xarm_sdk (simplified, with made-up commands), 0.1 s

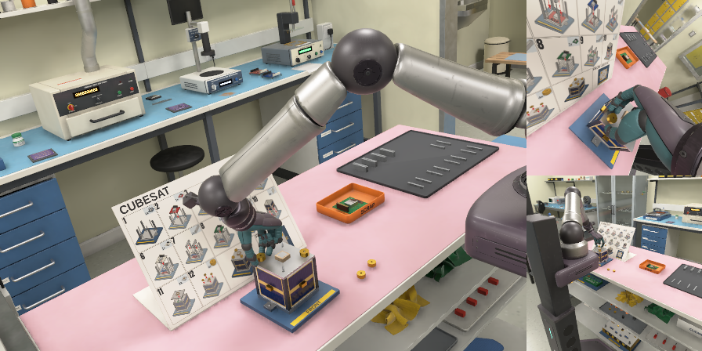R 531 311 986, 0 0 -100, 31 -95 0, 29, tips 15 25 124, 24 68 126, 7 71 125, -10 41 63, -21 39 56. Base. Camera -223 833 1585, 73 -55 -41, -64 -75 -14
arm.set_servo_cartesian([530.8, 310.6, 986.4, -179.9, -0.1, 18.3])
arm.set_gripper_position(258)
arm.move_thumb(14.8, 25.4, 124.1)
arm.move_index(23.8, 68.1, 125.7)
arm.move_middle(6.7, 70.8, 125.4)
arm.move_ring(-10.0, 40.6, 62.6)
arm.move_little(-21.4, 39.4, 56.5)
base.move(0.0, 0.0, 0.0)

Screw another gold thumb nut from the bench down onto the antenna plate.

arm.set_servo_cartesian([530.2, 310.2, 987.1, -179.9, -0.1, 55.3])
arm.set_gripper_position(246)
arm.move_thumb(14.4, 24.6, 124.3)
arm.move_index(23.8, 67.6, 125.8)
arm.move_middle(6.3, 68.4, 125.1)
arm.move_ring(-10.0, 40.6, 64.1)
arm.move_little(-21.5, 39.2, 58.6)
base.move(0.1, 0.0, 0.0)
